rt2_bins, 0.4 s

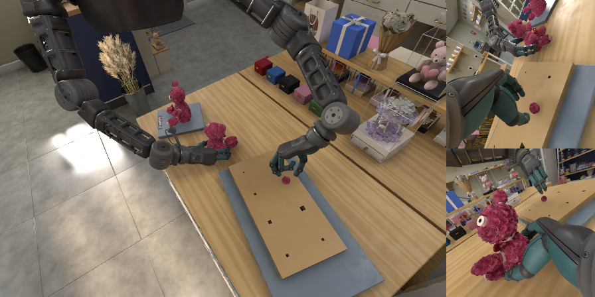R 358 199 38, -67 46 -58, 57 82 0, 74, tips 20 1 124, 24 89 126, 6 92 125, -10 43 55. L 546 404 95, 30 -11 -95, 29 96 -2, 37, tips 15 -21 124, 24 -73 125, 6 -72 125, -10 -40 66. Base. Camera 929 211 729, -63 1 -78, 13 99 -9

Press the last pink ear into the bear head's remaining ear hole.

0 128 128 128 128 128 128 98 128 128 128 128 128 128 128 128 128 128 128 128 128 128 125 128 128 128 158 128 128 128 128 128 128 128 128 128 128 128 128 128 128 128
